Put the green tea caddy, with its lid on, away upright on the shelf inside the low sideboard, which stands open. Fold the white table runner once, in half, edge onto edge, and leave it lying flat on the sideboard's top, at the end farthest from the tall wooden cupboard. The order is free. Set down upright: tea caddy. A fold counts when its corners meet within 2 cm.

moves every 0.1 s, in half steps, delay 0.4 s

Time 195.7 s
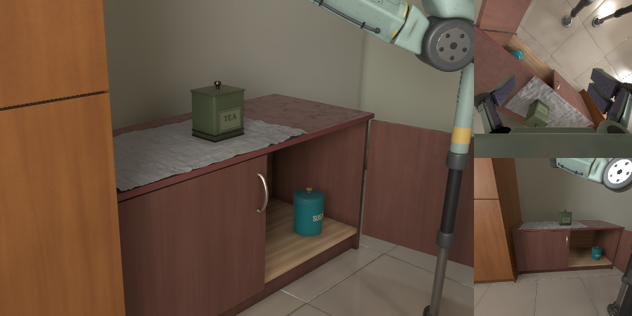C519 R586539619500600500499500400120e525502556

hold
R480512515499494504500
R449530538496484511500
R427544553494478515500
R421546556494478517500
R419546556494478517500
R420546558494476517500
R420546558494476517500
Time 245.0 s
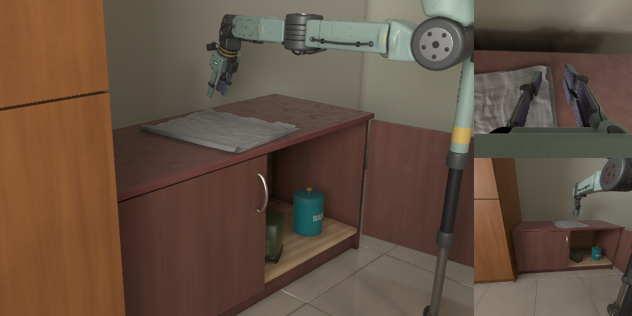C519 R482600713474588539571490570040e540542609

R495536521521498505500
R495542519519498503500
R498534514512500502500
R495526507506500501500
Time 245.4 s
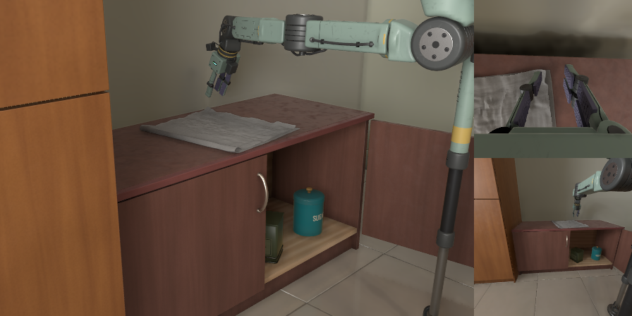C519 R481600714473587540571490570040e540542609

R496528503
R499528504
R498526502
R498516500
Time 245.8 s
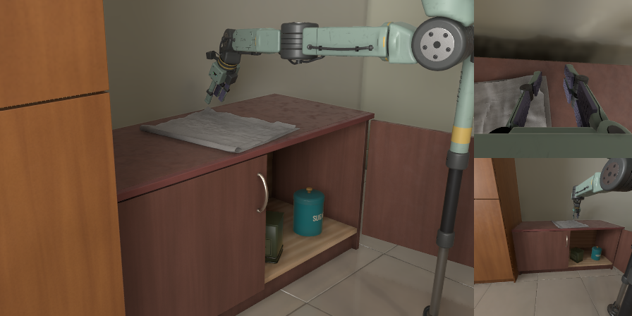C519 R480607717470581550571484569040e537547606

hold
hold
hold
hold
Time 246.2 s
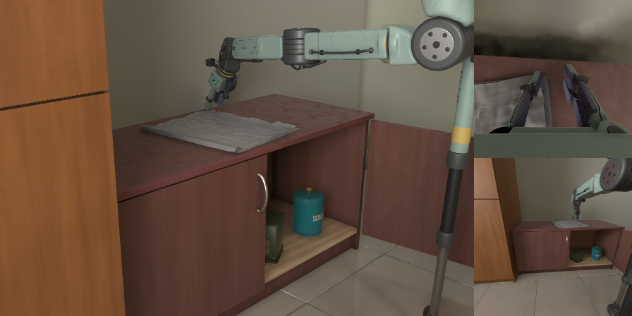C519 R479613718470581551571483569040e539551607

R500480500
R502460500498500498500
R512446488489500496500
R527454478480502491500
R530460469476504489500
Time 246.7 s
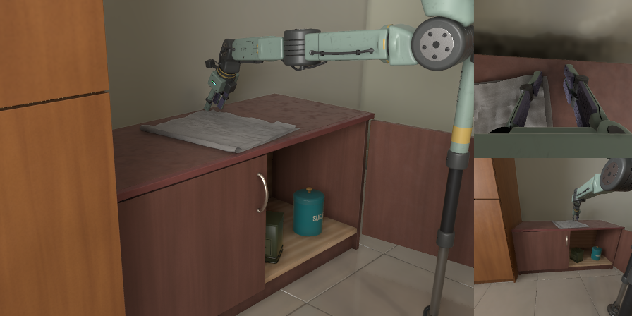C519 R479613718470581551571483569040e540551608

R532466471474504490500
R523476478481502493500
R515488490489502496500
hold
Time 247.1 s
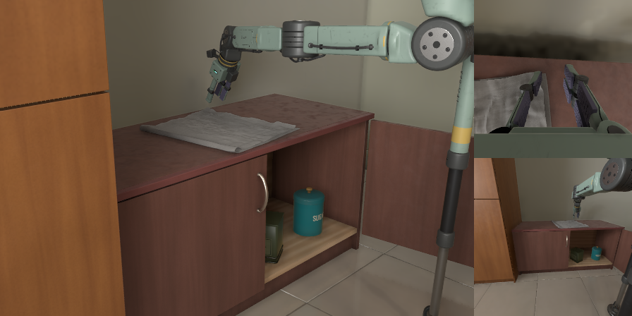C519 R482604716473585545570486569040e538545607

R502500498
hold
R500500500
R498502502502498500500
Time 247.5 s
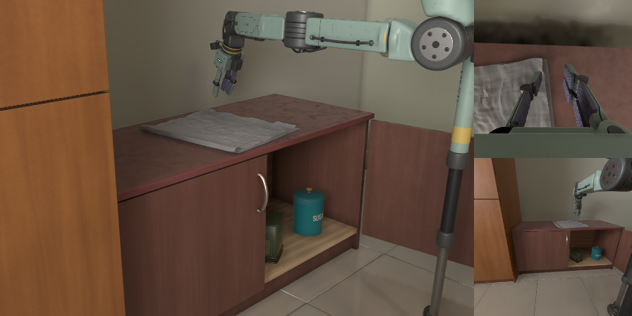C519 R486599711478591534571491570040e540540609

R486516514513498504500
R472530526525496508500
R468538529530496510500
R474534526527498508500
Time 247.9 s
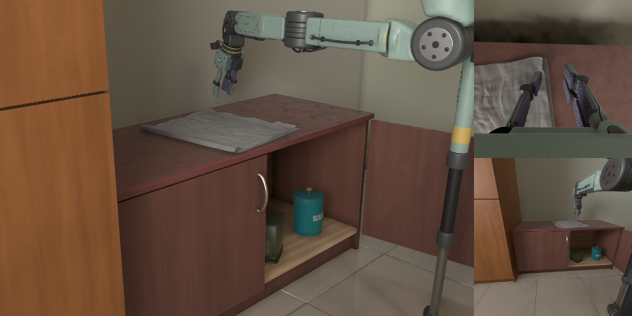C519 R487599711478592534572491569040e540540609

R481534519517498506500
R490534512508500503500
R495532507
R494528503
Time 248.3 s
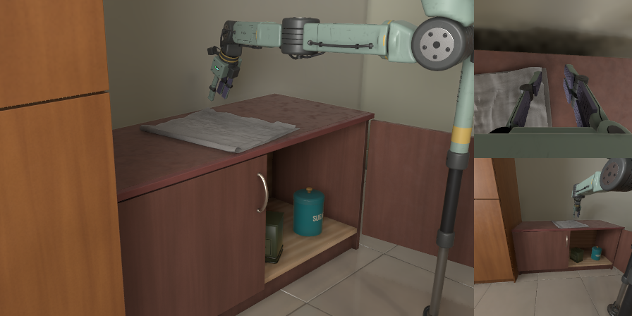C519 R482604715474585545570485569040e538545606

R498520502
hold
R501504492
R502504484
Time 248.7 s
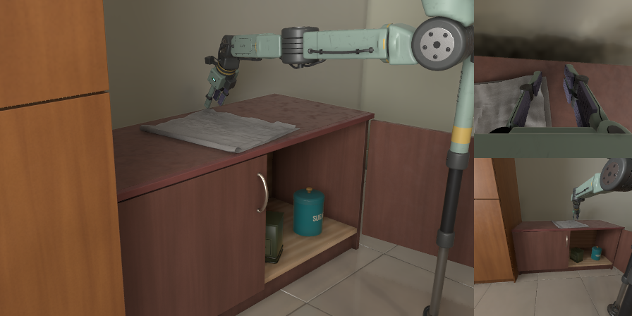C519 R479611718471580552571481568040e539550607

R501502478
R501502480
R500502486
hold
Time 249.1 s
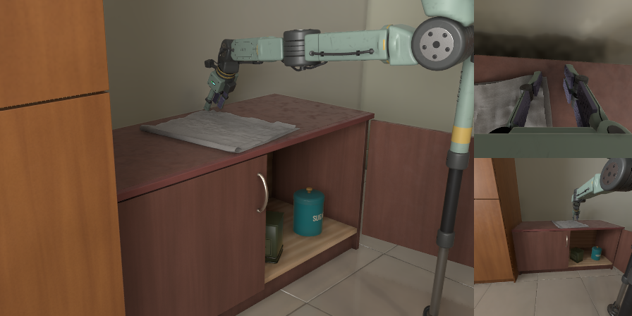C519 R479613718471580552571481568040e539551607

hold
hold
R499502510
R499502520
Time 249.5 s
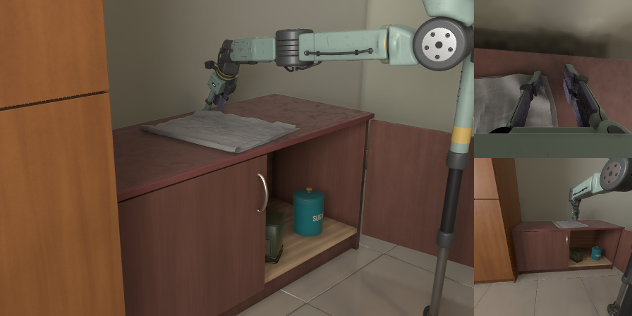C519 R479613714471580552571481568040e534550600

R500500526
R499502522
R500502514
R499498506
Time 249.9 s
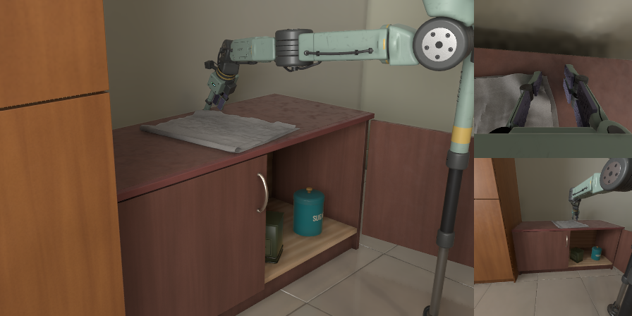C519 R479613714471580552571481568040e534551601

R500480502
R504458497498500498500
R512448484489500496500
R525452474479502493500
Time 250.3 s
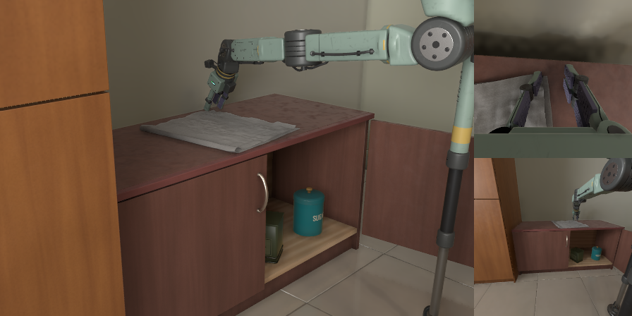C519 R479613719471580552571481568040e541552609

R534458469473504492500
R534466467473504492500
R523478476481502493500
R512490488489502496500
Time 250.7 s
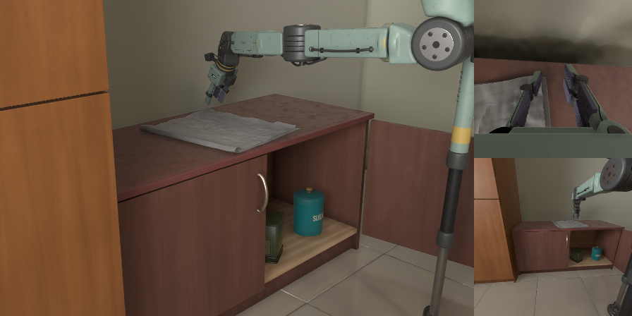C519 R479608718472581551570482569040e539547608

R505498495
hold
hold
hold
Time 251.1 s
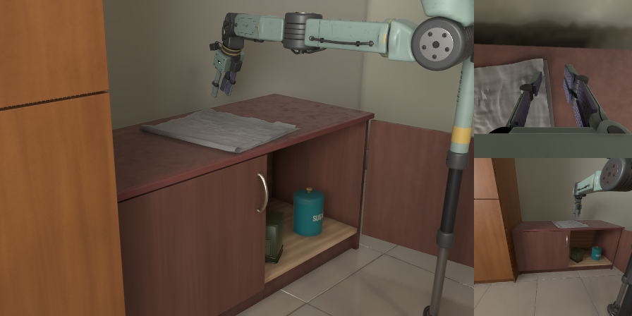C519 R486599712478591536571490570040e540541609

R472512500507498509524
R441522499517498518500
R425528497521498521500
R429526498523498521500
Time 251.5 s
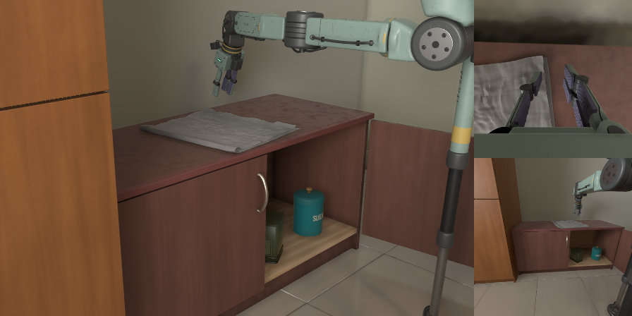C519 R487599711479592534571491569040e540540609

R443524500519498517500
R460528500514498512500
R476528503507498509500
R488530502
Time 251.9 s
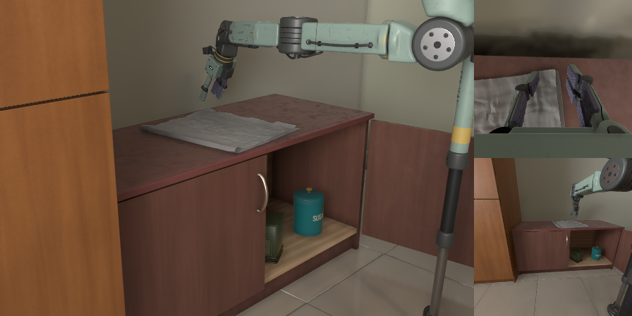C519 R475603711468584543571491569054e536543605

R496532503
R496528501
R500518502
R500506500
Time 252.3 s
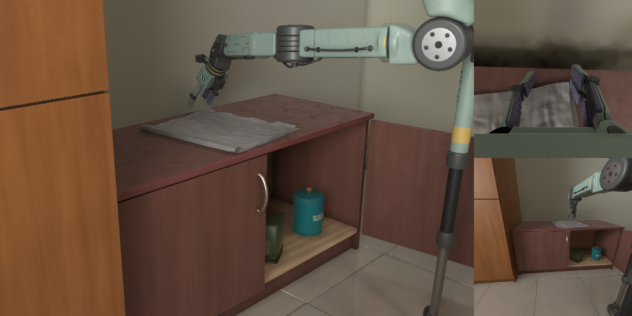C519 R468609711461578549571492570064e534548602

R499502492
R496502484
R491502481
R491502481
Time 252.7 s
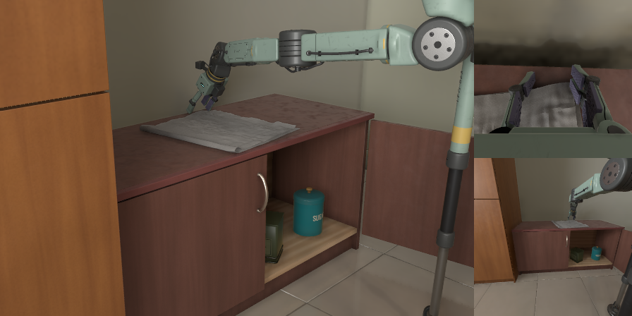C519 R467613711460577549571492570064e536551604

R496502488
hold
hold
R501502506
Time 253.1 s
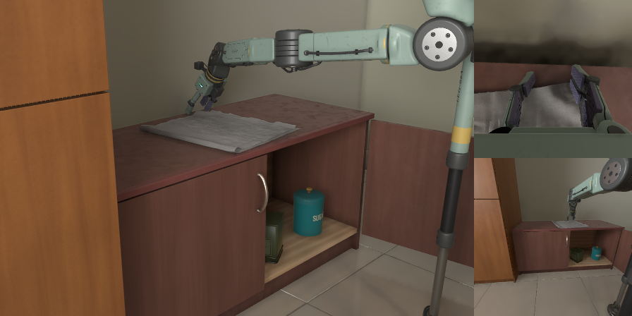C519 R466613708460577550571492570064e534551600

R503502510
R506502513
R506502511
R503502508
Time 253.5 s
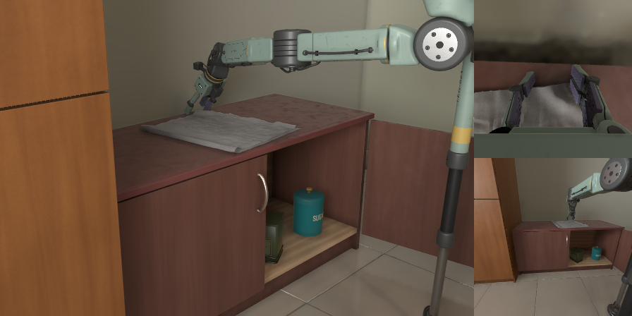C519 R466613707460577550571492570064e532551598

R503500504
R500484502
R502464502500500500476
R516454502495502495500
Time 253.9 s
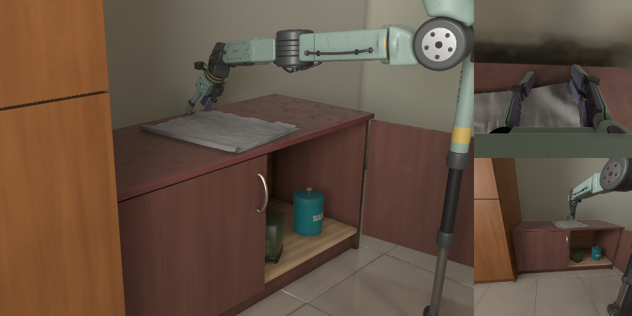C519 R467613709461577549571492570064e534551601

R535458503490502489500
R553466504486502484500
R565470505481502483500
R570472506479502481500
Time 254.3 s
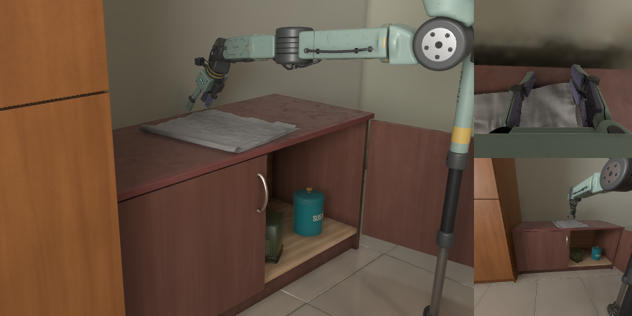C519 R467609710461578549571492570061e534549601

R563478505481502481500
R543486502488502486500
R522492501493500493500
R508498499
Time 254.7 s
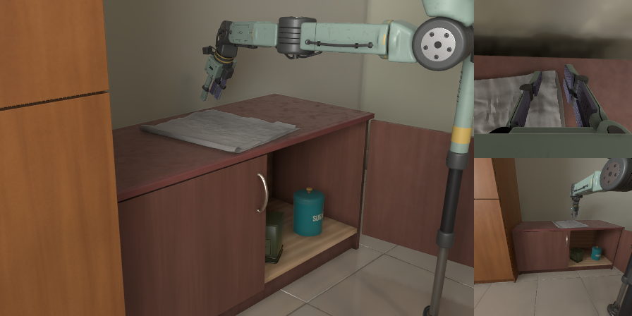C519 R479602711471587541571491570040e535543603

hold
hold
hold
R514508474498498498500
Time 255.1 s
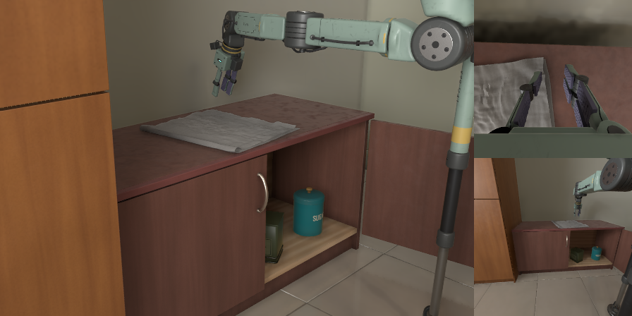C519 R487599711478592534571491570040e540540610

R531518447495494497500
R538524430493492495500
R542524431493492495500
R540524429493492495500
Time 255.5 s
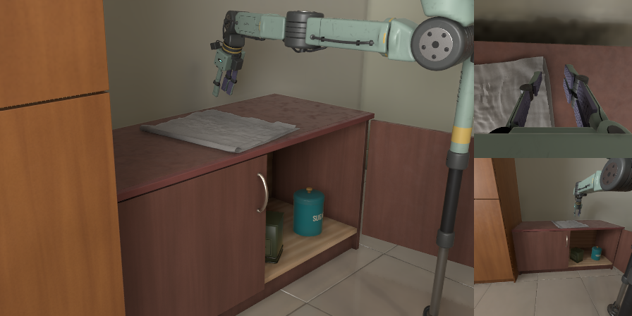C519 R487599711478592534571491570040e541540610

R538524432493492495500
R537524434493494495500
R534520442495494495500
R524522460
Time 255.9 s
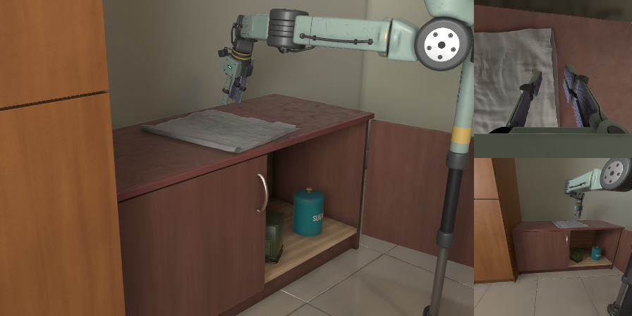C519 R495604697479593529567492574040e529538594

R513526478497498496500
R505530491
R502526498
R500516500
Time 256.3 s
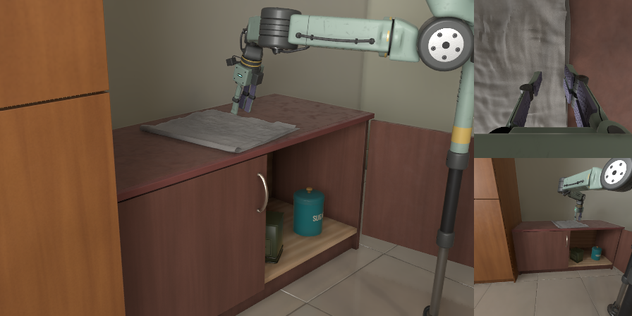C519 R502608684480595524563493577040e523537581

hold
hold
R514504512
R532504528
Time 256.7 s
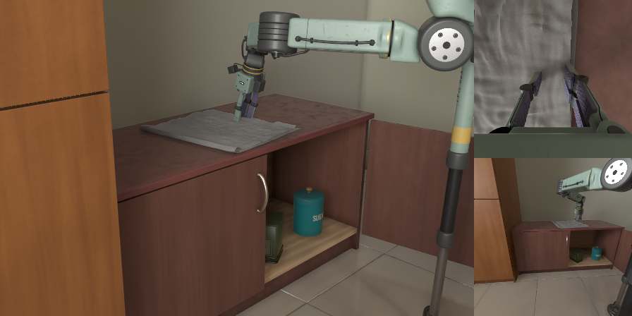C519 R503614683481595524563493578040e522539579

R551504545498502500500
R560504554498504500500
R568504563500504500500
R570504564500504500500
R572504566500504500500
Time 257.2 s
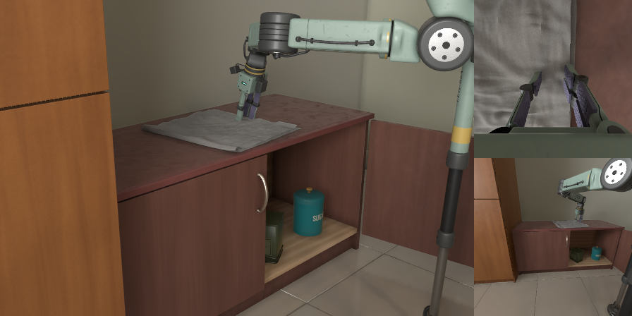C519 R506614685481595524563493578040e523540582

R572504564500504502500
R570504563500504502500
R570504563500506500500
R570504564
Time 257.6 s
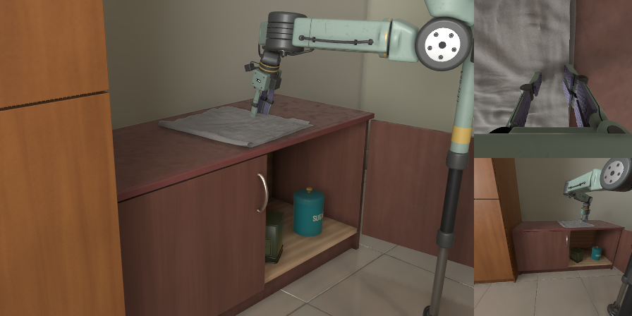C519 R519614697482596524564493576039e529540593

R570502564502504500500
R572502564502504500500
R570504563500504500500
R572504564500504502500
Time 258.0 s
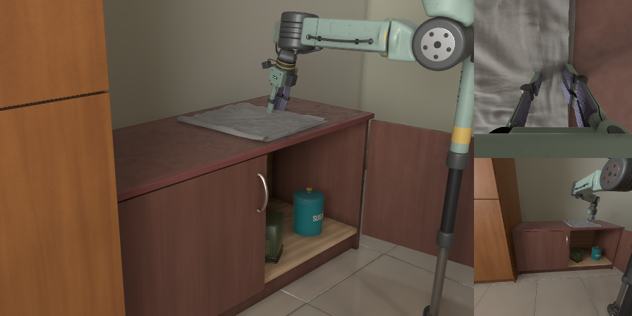C519 R533614710483596524567494574038e538541606

R570502564500506502500
R568502561
R561504556502504500500
R542504536
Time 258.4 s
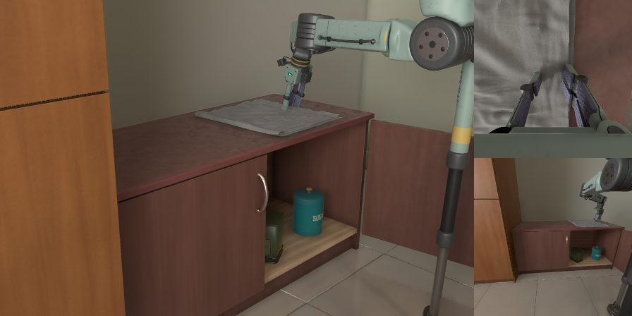C519 R547614723484596524569493572039e551543619

R523504521
hold
hold
hold
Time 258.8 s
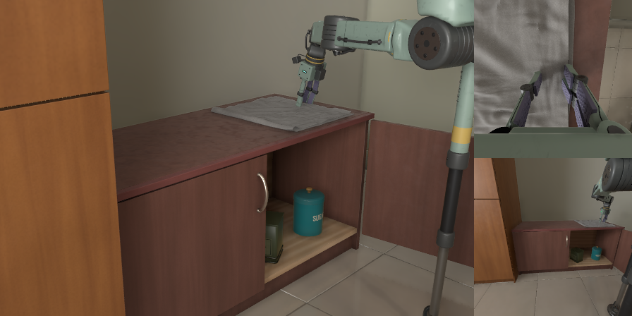C519 R560614735484596525571494570039e569545630

R503480493500500498540
R507456481499502494500
R510434458498502488500
R515432437495502482500
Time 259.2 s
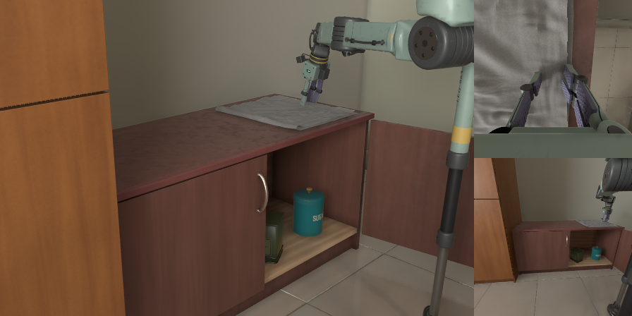C519 R562614738484595525571493570039e574546632

R515428425495502479500
R517428425495504477500
R517424423494504475500
R519428424492504475500
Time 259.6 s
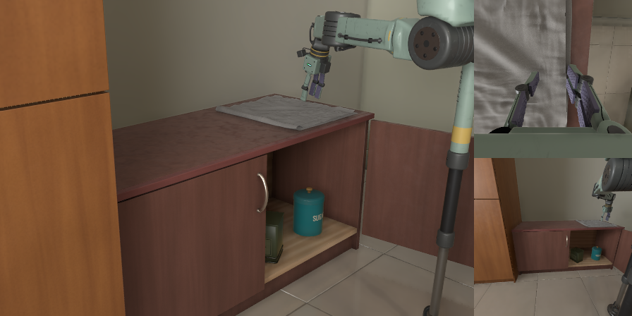C519 R564607734488596525572491569054e565541628

R518430427493504477500
R516436433493504479500
R511456454496502484500
R505480479
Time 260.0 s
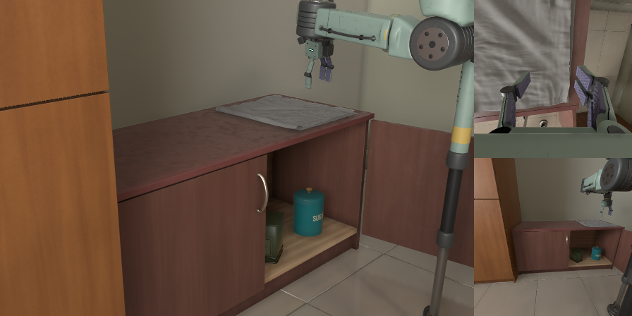C519 R567592718504597522571482568080e547534616

hold
hold
R502500500
hold
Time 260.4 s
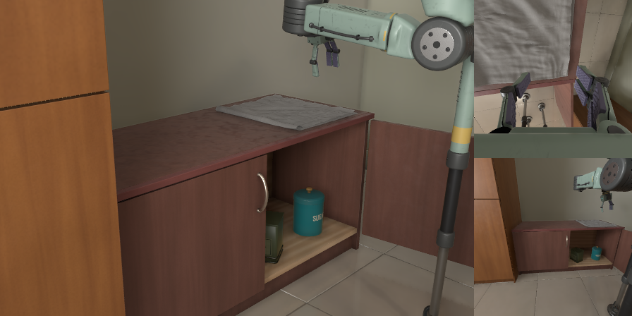C519 R570580706516597519570475567080e538530606

hold
hold
hold
hold
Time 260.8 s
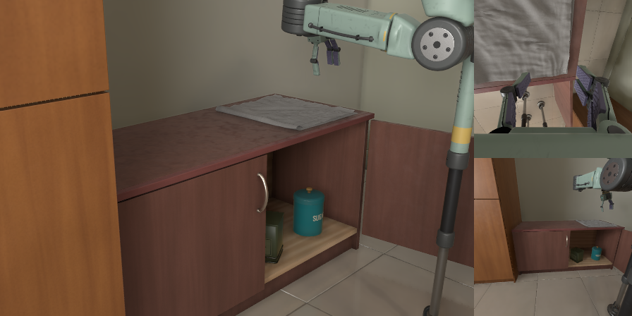C519 R571579704518597519569474567080e538530606

hold
hold
hold
hold
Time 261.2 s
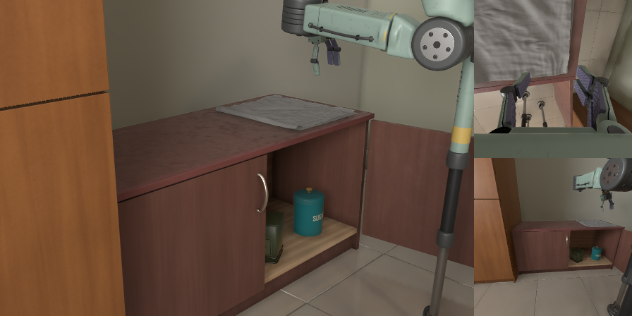C519 R571579704518597518569474567080e538530606

hold
hold
hold
hold
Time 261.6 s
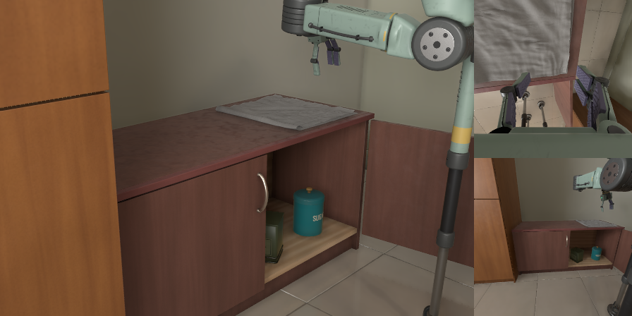C519 R571579704518597518569474567080e538530606

done
